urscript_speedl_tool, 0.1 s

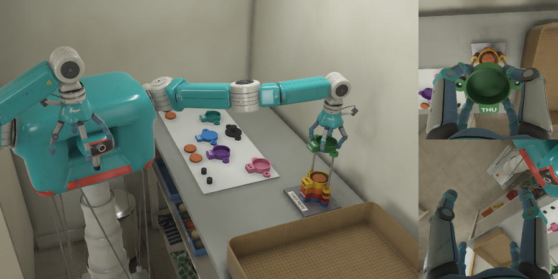R -322 612 943, 0 100 0, 88 0 47, 126, tips 0 -73 123, 72 0 123, 0 72 123, -72 0 123. L 400 814 1262, -1 100 0, 89 1 -46, 70, tips 0 41 123, 41 0 123, 0 -42 123, -41 0 123. Base. Camera 1925, 0 54 84, 100 0 0

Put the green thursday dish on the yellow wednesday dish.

speedl(in_tool([0.000, 0.000, 0.000, 0.00, 0.00, 0.00]), a=5) # right
rq_move(0) # right
set_thumb([0.000, 0.000, 0.000]) # right
set_index([0.000, 0.000, 0.000]) # right
set_middle([0.000, 0.000, 0.000]) # right
set_ring([0.000, 0.000, 0.000]) # right
speedl(in_tool([0.001, 0.004, 0.171, 0.00, 0.00, 0.00]), a=5) # left
rq_move(144) # left
set_thumb([0.000, 0.000, 0.000]) # left
set_index([0.000, 0.000, 0.000]) # left
set_middle([0.000, 0.000, 0.000]) # left
set_ring([0.000, 0.000, 0.000]) # left
set_base([0.000, 0.000, 0.00])
